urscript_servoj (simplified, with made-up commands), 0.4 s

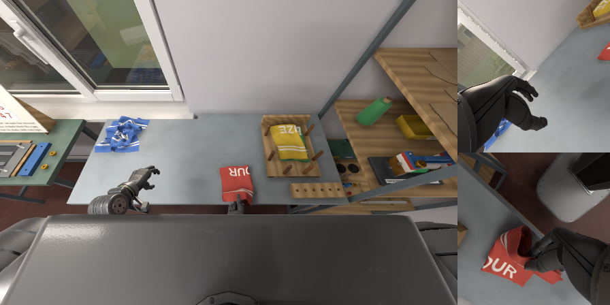R joints -14 20 -65 105 -42 -69 -102, 258 -42 62, 96 0 -27, -27 0 -96, 1, tips 12 28 106, 22 40 105, 1 42 106, -8 35 48, -18 34 43. L joints -43 16 19 130 37 -43 -17, 310 304 161, 21 -3 -98, -97 13 -21, 41, tips 12 -12 105, 20 -66 106, 5 -66 105, -8 -34 56, -18 -33 50. Torso joints 849. Base. Head 0 62. Camera 114 1 761, 47 0 -88, 0 -100 0
right: servoj([-0.2508, 0.3569, -1.1370, 1.8332, -0.7310, -1.2011, -1.7851])
right: rq_move(253)
right: set_thumb([0.012, 0.028, 0.106])
right: set_index([0.022, 0.040, 0.105])
right: set_middle([0.001, 0.042, 0.106])
right: set_ring([-0.008, 0.035, 0.048])
right: set_little([-0.018, 0.034, 0.043])
left: servoj([-0.7489, 0.2784, 0.3328, 2.2714, 0.6506, -0.7490, -0.2964])
left: rq_move(125)
left: set_thumb([0.012, -0.012, 0.105])
left: set_index([0.020, -0.066, 0.106])
left: set_middle([0.005, -0.066, 0.105])
left: set_ring([-0.008, -0.034, 0.056])
left: set_little([-0.018, -0.033, 0.050])
set_torso([0.849])
set_base([0.000, 0.000, 0.0000])
set_head([0.0006, 1.0806])

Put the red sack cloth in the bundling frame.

right: servoj([-0.2742, 0.3342, -0.8977, 2.0755, -0.5956, -1.2452, -2.1285])
right: rq_move(255)
right: set_thumb([0.015, 0.054, 0.097])
right: set_index([0.017, 0.031, 0.101])
right: set_middle([0.004, 0.032, 0.101])
right: set_ring([-0.009, 0.036, 0.047])
left: servoj([-0.7483, 0.2781, 0.3331, 2.2728, 0.6492, -0.7513, -0.2953])
